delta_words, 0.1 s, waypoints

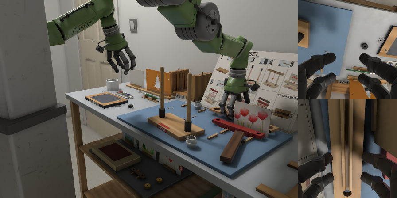R 328 341 908, 0 100 0, -82 0 -57, 42, tips 19 -29 146, 18 29 146, -18 28 146, -18 -30 146. L -105 170 1006, 23 94 25, -73 0 68, 36, tips 19 26 147, 18 -26 147, -18 -26 146, -18 26 147. Base. Camera 381, -1 29 96, 100 2 0

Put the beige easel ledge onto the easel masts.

R left 10 up 35 away 19 tipaway 0 close 14t500513497i500483496m500484496r500516496 L left 1 near 1 close 1t500500500i500500500m500499500r500501500 B500500500
